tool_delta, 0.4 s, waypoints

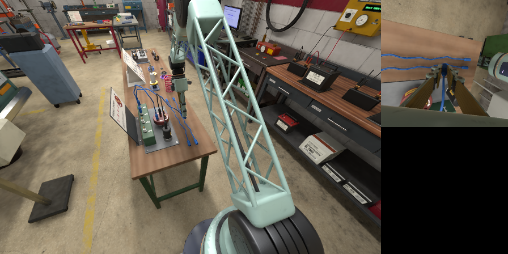R -49 660 780, 12 92 -38, 31 -39 -87, 17. Camera 1585, 0 72 70, 100 0 0

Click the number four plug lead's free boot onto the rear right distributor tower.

R445439421501485448483
